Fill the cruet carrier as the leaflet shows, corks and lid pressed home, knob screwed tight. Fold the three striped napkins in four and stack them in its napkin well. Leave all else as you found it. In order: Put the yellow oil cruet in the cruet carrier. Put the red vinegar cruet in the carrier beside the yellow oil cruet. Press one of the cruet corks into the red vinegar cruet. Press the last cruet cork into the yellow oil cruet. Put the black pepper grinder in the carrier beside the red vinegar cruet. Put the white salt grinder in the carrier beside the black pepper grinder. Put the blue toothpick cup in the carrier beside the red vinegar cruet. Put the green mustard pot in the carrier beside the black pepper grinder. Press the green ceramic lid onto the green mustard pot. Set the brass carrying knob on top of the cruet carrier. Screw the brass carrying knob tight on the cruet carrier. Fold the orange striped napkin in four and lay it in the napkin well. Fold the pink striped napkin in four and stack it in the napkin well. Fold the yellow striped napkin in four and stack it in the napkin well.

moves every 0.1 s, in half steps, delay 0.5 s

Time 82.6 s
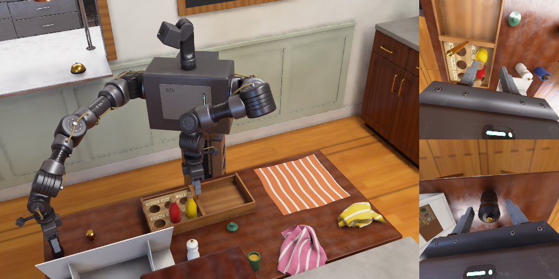C535 R346798522500600500451500587066e364712580 L478766558500600500525500403048e533671555

R500500500500500500496
hold
R500500500500500500496
hold
R500500500500500500496
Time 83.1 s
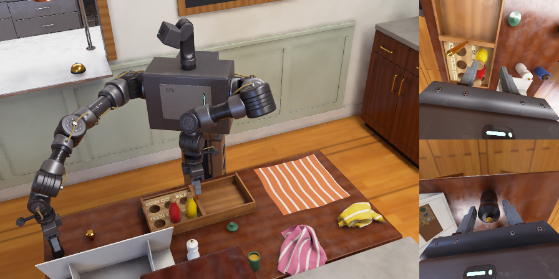C535 R346798522500600500451500587058e364712580 L478766558500600500525500403048e533671555

hold
R501500502500500500496
hold
R500498500500500500496
hold
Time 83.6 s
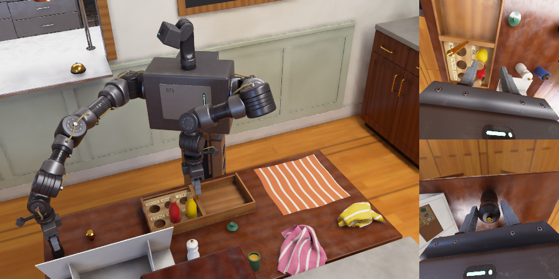C535 R346798522500600500451500587046e365712580 L478766558500600500525500403048e533671555

R500498500500500500496
hold
R500500500500500500496
hold
hold
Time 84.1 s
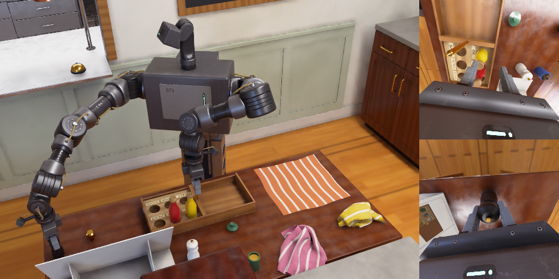C535 R346798522500600500451500587039e365712580 L478766558500600500525500403048e533671555

hold
R498490501 L504500499500494500518
R498480501 L507500496500488500500
R500462500 L513500494500476500500
R503450500 L518500493500468500500
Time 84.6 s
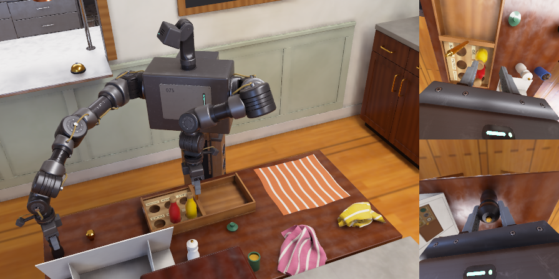C535 R346798522500600500451500587039e365712580 L478766558500600500525500403048e533671555

R503436500 L522500489500462500500
R503434503 L524500488500458500500
R503436503 L524500488500456500500
R505442506500502500500 L522500489500458500500
R517456514 L522500489499458498500
R529470522500502500500 L522498489499458498500
